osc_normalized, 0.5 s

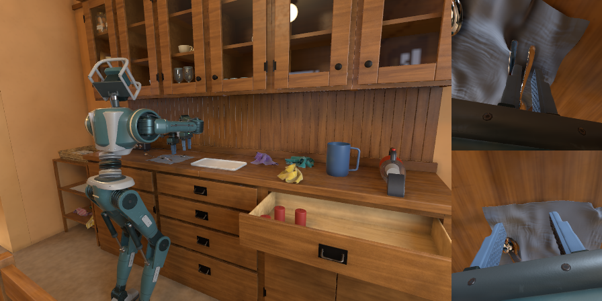R 516 -51 272, 0 -1 -100, -98 -18 0, 60. L 546 119 216, 0 0 -100, 95 30 0, 15. Base. Camera -770 -1289 599, 80 56 -20, 57 -82 -3

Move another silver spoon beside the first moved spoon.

[0.000, 0.000, 0.000, 0.000, 0.000, 0.000, -0.09, 0.002, -0.001, -0.057, 0.000, 0.000, 0.000, 0.73, 0.000, 0.000, 0.000]
